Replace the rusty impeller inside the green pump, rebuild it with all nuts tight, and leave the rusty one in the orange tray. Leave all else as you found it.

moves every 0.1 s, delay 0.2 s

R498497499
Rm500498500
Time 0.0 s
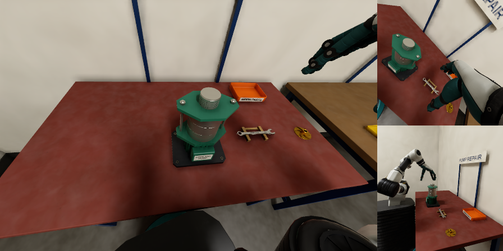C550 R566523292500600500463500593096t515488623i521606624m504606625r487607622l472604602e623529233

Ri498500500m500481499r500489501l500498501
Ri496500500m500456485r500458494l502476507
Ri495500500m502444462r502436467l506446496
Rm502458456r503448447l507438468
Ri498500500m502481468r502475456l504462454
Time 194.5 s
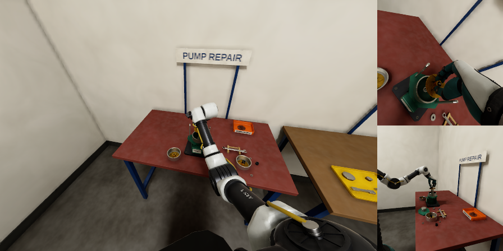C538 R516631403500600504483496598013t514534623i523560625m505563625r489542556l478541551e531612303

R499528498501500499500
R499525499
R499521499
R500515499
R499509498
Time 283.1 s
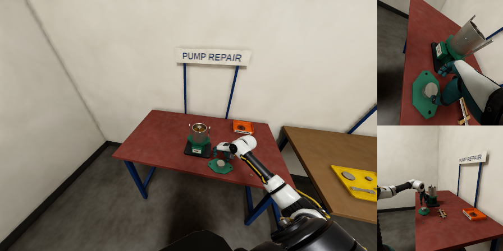C538 R549663366500600500429500570063t515508624i523585625m506586625r490540566l478539560e587615274

hold
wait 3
R498499500
hold
hold
hold
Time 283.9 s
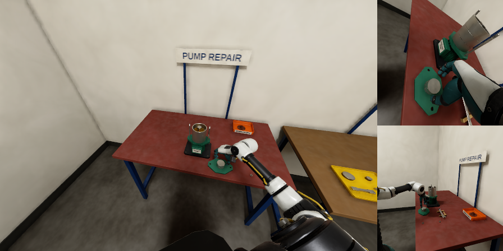C538 R550665366500600500429500570063t515508624i523585625m506586625r490540566l478539560e588615273

R499507500
R499516500500499500500
R499522500
R499521500
R499517499
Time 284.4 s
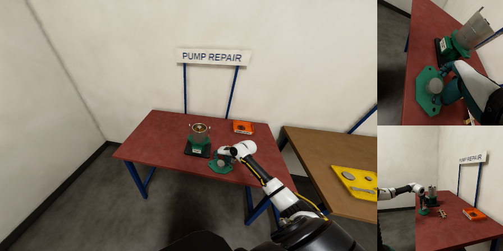C538 R550670366500600500428500569063t515508624i523585625m506586625r490540566l478539560e585617273

R499512499
R499506499
hold
hold
hold
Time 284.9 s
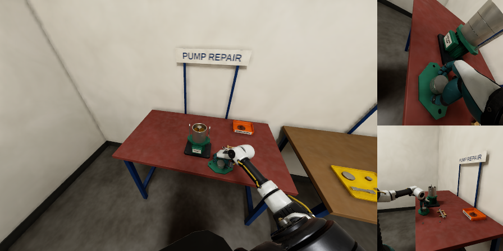C538 R550676366500600500428500569063t515508624i523585625m506586625r490540566l478539560e581620273

Rt500506500i500495500m500495500
hold
Ri500495500m500495500
R499497500t500504500i500495500m500495500
Rt500504500i500495500m500495500
Rt500504500i500495500m500495500
Rt500499500i500495500m500495500
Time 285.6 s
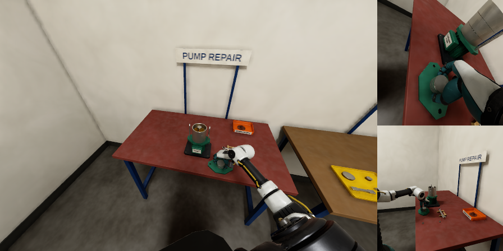C538 R550676366500600500428500569049t515514624i523579625m506579625r490540566l478539560e581620273

Ri500495500m500495500
Rt500501500i500499500m500499500
R500499499t501515498i500494499m500494498r500500498l500500499
Rt502529494i499488497m500488496r500500497l501500497
Rt503536489i498483495m499483494r500500497
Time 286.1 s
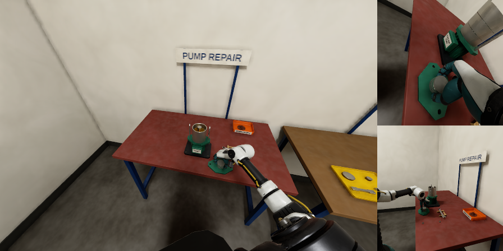C538 R550676366500600500428500569044t515515624i524574626m506575625r490540566l478539559e582620273

Rt502534490r500500497l501501497
Rt502535489i498481495m499481494r500500497l501500498
Rr500500497l500500498
Rt502532491i498482496m500483495r500500497l500500498
Rt501525494i499486497m500486496l500500498
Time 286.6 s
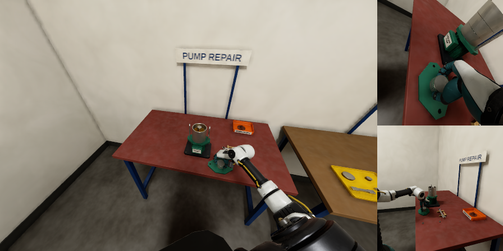C538 R550676366500600500428500569041t516518624i524573625m506574625r490540561l479540555e582620273

Rr500501497l500501498
Rl500501498
Ri498486497l500501498
R499497499t500525494r499501499
R499495499
R499492499
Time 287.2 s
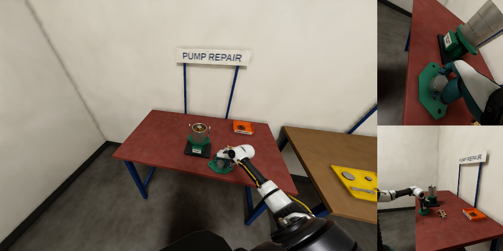C538 R550676366500600500428500569041t516518624i524573625m506574625r490541557l478541552e582620273

R499488500t501529492i498484496m500484495r500501499l500501499
R497477500t502532491i498483496m500483495
R495466501t503536489i498481495m500481493r500502499
R488452502501500500500
R483444504i498482495
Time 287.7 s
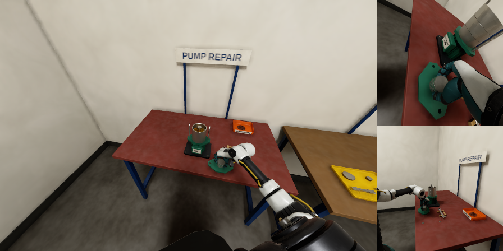C538 R549670366500600499428500569041t515517624i524573625m506574626r490542556l478542551e584617272

R478440506
R477441506
R476440506
R477441506500501500500
R477441506
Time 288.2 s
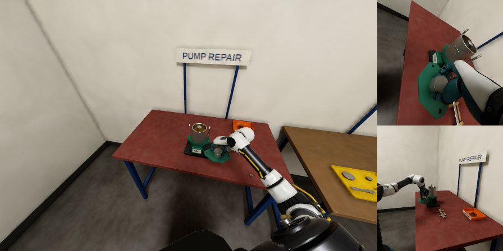C538 R540644369500600500428500569041t515517624i524572625m507574625r490543556l478542550e585613280

R476442507
R474444513
R474450522
R474461534500501500500
R474473543
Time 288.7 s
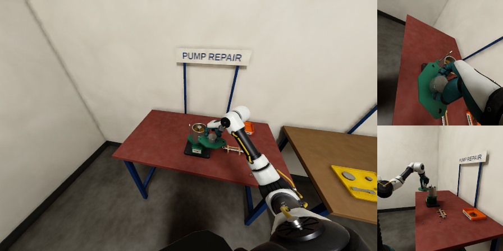C538 R529619375500600500429500570041t515517624i524572625m507574625r490543556l478542550e569612295

R476487546t505536488
R479494546
R484498539
R488498532
R492497523
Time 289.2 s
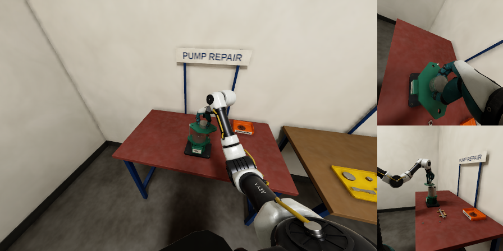C539 R519614396500600499429501570041t516518624i524573625m507574625r490543556l478542550e544603311

R494496516
R496496508
hold
R500496499
hold
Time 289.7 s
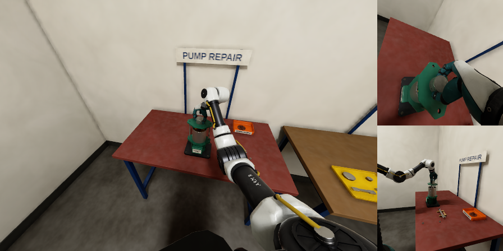C539 R516615404500600499429500570041t516518624i524573625m507574625r490543556l478542550e538596315

hold
R499497498501501500500
R499499498
R499501498
R500501498
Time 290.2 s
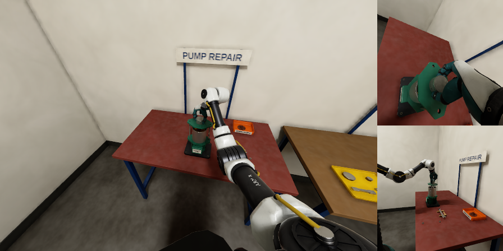C539 R516615404500600500430500571041t516518624i524573625m507574625r490543556l478542550e538597315

R500500498
hold
hold
hold
hold
hold
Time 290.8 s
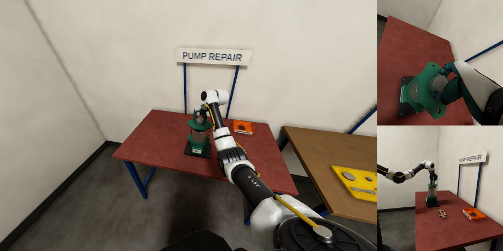C539 R516617404500600500430500571041t516518624i524573625m507574625r490543556l478542550e538598314

R499494497
R500493496
R500494497
hold
hold
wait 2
